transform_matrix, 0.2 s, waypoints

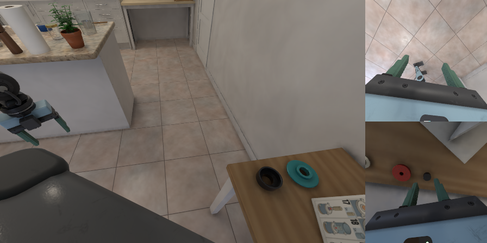R 436 -631 73, 8 -5 -100, 58 81 0, 39. L 300 574 149, 0 0 -100, 86 -50 0, 85. Base. Head 22 48. Camera 192 29 556, 62 25 -74, 37 -93 0
right matrix: -0.809 0.583 0.077 0.436 0.581 0.812 -0.049 -0.631 -0.091 0.005 -0.996 0.073; gripper: 0.039
left matrix: 0.502 0.865 -0.005 0.300 0.865 -0.502 -0.004 0.574 -0.006 -0.002 -1.000 0.149; gripper: 0.085
base: 0.000 0.000 0.000
head: 0.383 0.837

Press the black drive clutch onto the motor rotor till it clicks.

right matrix: -0.808 0.583 0.081 0.439 0.581 0.812 -0.051 -0.631 -0.095 0.006 -0.995 0.066
left matrix: 0.502 0.865 -0.004 0.299 0.865 -0.502 -0.005 0.574 -0.006 -0.002 -1.000 0.149
